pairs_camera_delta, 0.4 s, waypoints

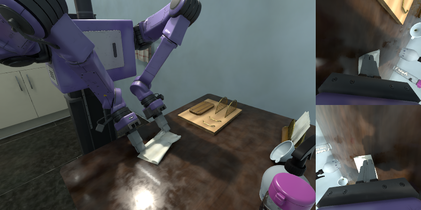R -62 154 575, 51 86 -5, -56 38 74, 2. L 33 101 677, 51 86 -5, 56 -38 -74, 2. Base. Camera 419, -1 -89 -45

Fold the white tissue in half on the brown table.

R: position x=-1 y=+2 z=+2 rotation rx=-0.5 ry=+0.1 rz=-0.3 grip=+1 | L: position x=+0 y=+2 z=+2 rotation rx=-0.4 ry=+0.2 rz=-0.6 grip=+1 | base forward=+0 left=+0 turn_left=+0.0
